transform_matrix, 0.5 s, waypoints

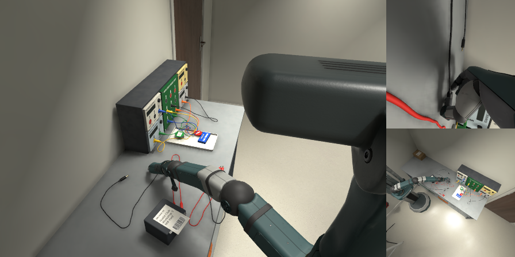R 580 660 2, 73 9 -68, -13 99 0, 11, tips 17 28 106, 17 66 108, 7 43 74. Base. Camera -193 271 857, 78 23 -58, 28 -96 0
matrix: -0.675 -0.129 0.726 0.580 -0.088 0.992 0.095 0.660 -0.732 0.000 -0.681 0.002; gripper: 0.011; thumb: 0.017 0.028 0.106; index: 0.017 0.066 0.108; middle: 0.007 0.043 0.074
base: 0.000 0.000 0.000

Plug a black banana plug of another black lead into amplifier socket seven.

matrix: -0.676 -0.130 0.725 0.580 -0.090 0.992 0.093 0.659 -0.731 -0.003 -0.682 -0.001; gripper: 0.002; thumb: 0.018 0.033 0.106; index: 0.018 0.057 0.108; middle: 0.007 0.044 0.073
